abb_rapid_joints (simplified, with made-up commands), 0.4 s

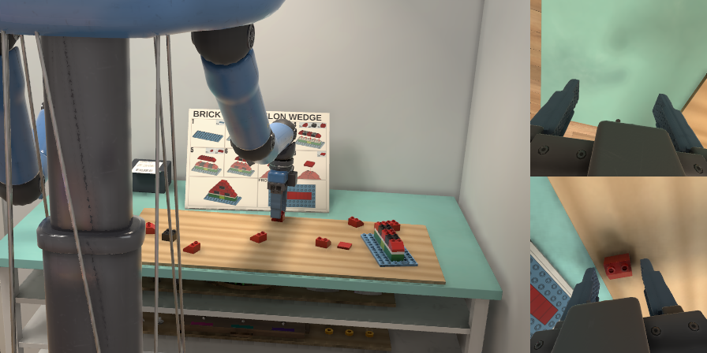R joints 17 37 49 0 -86 90, 618 -375 38, 0 0 -100, -96 28 0, 53. L joints -3 14 99 0 -113 3, 508 194 112, 0 0 -100, 0 -100 0, 94. Torso joints 725. Base. Camera -1308 -228 767, 95 -5 -31, -4 -100 4
T_ROB_R: MoveAbsJ [16.5,36.9,49.0,0.1,-86.1,89.9], v10, fine, tool0;
T_ROB_R: g_MoveTo 53.5;
T_ROB_L: MoveAbsJ [-2.9,13.7,99.4,0.0,-113.1,2.9], v10, fine, tool0;
T_ROB_L: g_MoveTo 94.0;
Set_torso [724.9];
Set_base [0.0,0.0,0.0];

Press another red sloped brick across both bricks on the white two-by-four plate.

T_ROB_R: MoveAbsJ [16.5,37.5,46.2,0.1,-83.7,89.9], v30, fine, tool0;
Set_base [0.1,0.1,0.0];
